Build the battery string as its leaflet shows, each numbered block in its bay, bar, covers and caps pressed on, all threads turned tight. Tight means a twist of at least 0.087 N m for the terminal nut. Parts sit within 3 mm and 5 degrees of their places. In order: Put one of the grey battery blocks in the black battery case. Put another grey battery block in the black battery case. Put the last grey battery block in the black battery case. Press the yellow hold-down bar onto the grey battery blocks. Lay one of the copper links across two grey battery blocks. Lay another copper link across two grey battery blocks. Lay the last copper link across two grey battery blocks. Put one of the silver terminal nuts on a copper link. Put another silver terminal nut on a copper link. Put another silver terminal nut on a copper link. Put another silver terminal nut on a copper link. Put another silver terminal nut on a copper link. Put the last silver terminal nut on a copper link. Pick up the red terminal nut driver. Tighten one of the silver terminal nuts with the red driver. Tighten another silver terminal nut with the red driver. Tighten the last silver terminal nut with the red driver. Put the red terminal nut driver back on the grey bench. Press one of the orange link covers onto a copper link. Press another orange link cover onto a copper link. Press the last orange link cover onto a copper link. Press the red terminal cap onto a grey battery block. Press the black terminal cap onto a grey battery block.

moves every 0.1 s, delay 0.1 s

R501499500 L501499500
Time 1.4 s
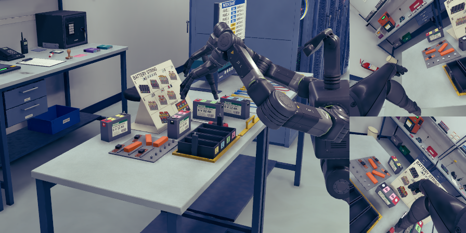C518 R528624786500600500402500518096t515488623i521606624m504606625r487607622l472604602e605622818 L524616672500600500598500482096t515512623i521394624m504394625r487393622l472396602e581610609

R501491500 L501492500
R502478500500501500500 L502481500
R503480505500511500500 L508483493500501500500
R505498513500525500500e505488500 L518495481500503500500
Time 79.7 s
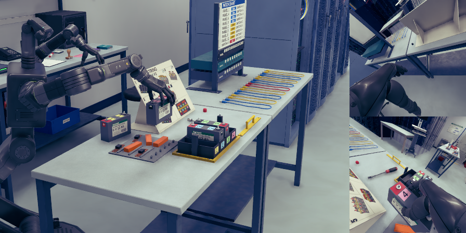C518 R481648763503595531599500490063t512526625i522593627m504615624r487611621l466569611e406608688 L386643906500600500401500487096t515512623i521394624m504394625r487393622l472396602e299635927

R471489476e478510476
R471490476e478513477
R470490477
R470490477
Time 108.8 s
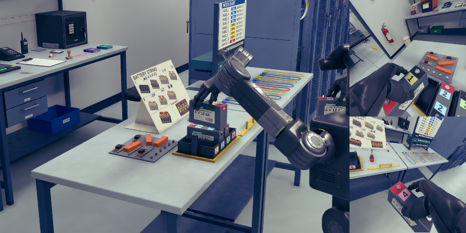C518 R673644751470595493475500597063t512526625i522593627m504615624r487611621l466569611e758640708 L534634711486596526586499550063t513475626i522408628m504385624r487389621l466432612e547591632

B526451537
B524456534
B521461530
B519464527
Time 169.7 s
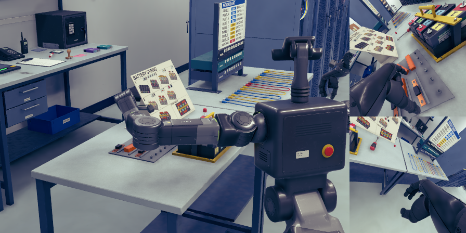C518 R673643768500600500453500588032t515524624i524571626m506570625r490540566l478539560e740635709 L467677720500600500458500409061t515507624i515405625m506456574r490460567l479461560e478636626

L500502500t500488500i500513500
L500502500t500487500i500512500
L499502499t500487500i500505500
L499502500t500489500i500505500
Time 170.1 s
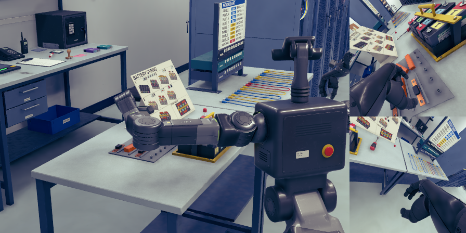C518 R673643768500600500453500588032t515524624i524571626m506570625r490540566l478539560e740635709 L467678720500600500458500409037t515491624i515422625m506456575r490460566l478461560e478636626

L500502500t501493500i501509499m500500499r500499499
L500501500t500502500i500502500m500500499
L500501500t500499500i500500501m499500500
L500501500t501488498i501510498m500500499r500500499l501500499
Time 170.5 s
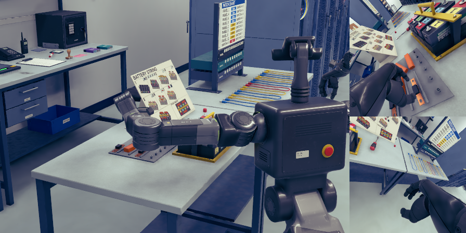C518 R673643768500600500453500588032t515524624i524571626m506570625r490540566l478539560e740635709 L467679719500600500458500409023t515481624i515429625m506457574r490460566l478461560e478636626

L500502500t500498500i500499500m500500501r500500501l501500500
L499502500t500501500i500498500
L499502500m500500501r500500501
L500502500
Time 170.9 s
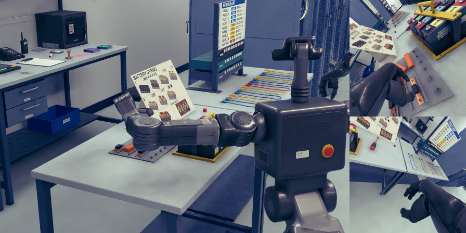C518 R673643768500600500453500588032t515524624i524571626m506570625r490540566l478539560e740635709 L466680719500600500458500409020t515478624i516429625m506457574r490460566l479461559e478636626

L500502500
L500502500
L500505500
L500511500500500499500
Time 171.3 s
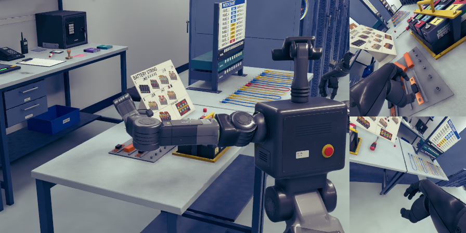C518 R673643768500600500453500588032t515524624i524571626m506570625r490540566l478539560e740635709 L466681719500600500458500409023t515480624i515427625m506457574r490460566l479461560e478636626

L500514500
L500514500
L500511500
hold
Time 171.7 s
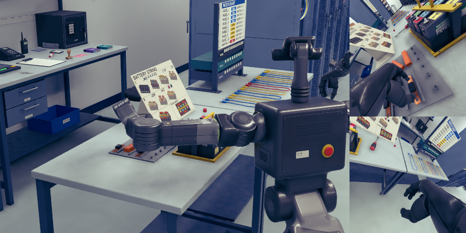C518 R673643768500600500453500588032t515524624i524571626m506570625r490540566l478539560e740635709 L466687719501600500458501409023t515480624i515427625m506457574r490460566l479461560e478637626

hold
hold
Li499499500
hold
hold
L500501501
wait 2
Lt500498500i500502500
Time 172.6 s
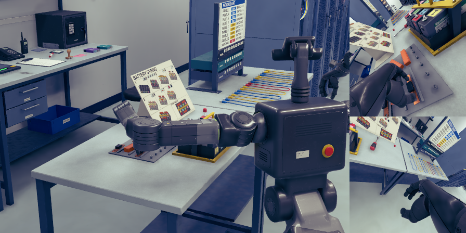C518 R673643768500600500453500588032t515524624i524571626m506570625r490540566l478539560e740635709 L466688719501600500458501409023t515480624i515427625m506457574r490460566l479461560e478637626

Lt500495500i500504500
Li500505500
Li500505500
Lt500496500i500505500
Li500505500
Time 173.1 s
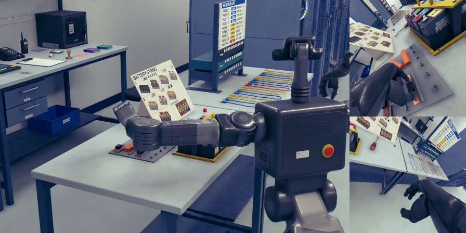C518 R673643768500600500453500588032t515524624i524571626m506570625r490540566l478539560e740635709 L466688719501600501458501409017t515476624i515431626m506457574r490460566l479461560e478637626

Lt500499500i501506500
Lt500501500i501506500
Li501506500
Lt500496500i500505499
Lt501487497i502512496m500500498r500500498l500500498
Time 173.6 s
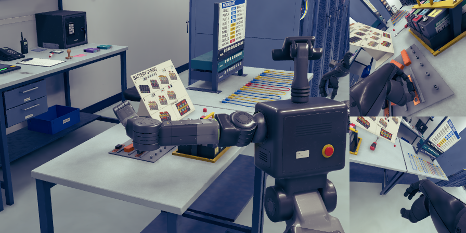C518 R673643768500600500453500588032t515524624i524571626m506570625r490540566l478539560e740635709 L466688719501600501458501409015t515476625i515436626m506457574r490460566l479461560e478637626

Lt501480495i503519493m500500497r500500497l500500497
L499501499t502478494i504521492m500500497r500500497
Lt501478494i503522492m500500497r500500497l501500497
Lm500500497r500500497
Lm500500497r500500497l501499498
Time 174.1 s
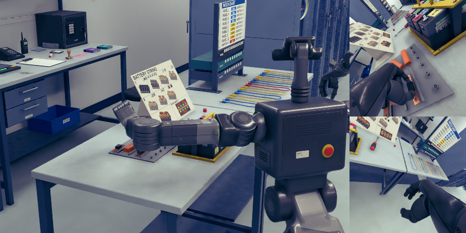C518 R673643768500600500453500588032t515524624i524571626m506570625r490540566l478539560e740635709 L466688719501600501458501409012t516474624i517437626m506457571r490460563l479461556e478637626

Lt502479493m500500497r500500497l500499498
L500499500
L500489500m500500497r500499497l500500498
L502477501
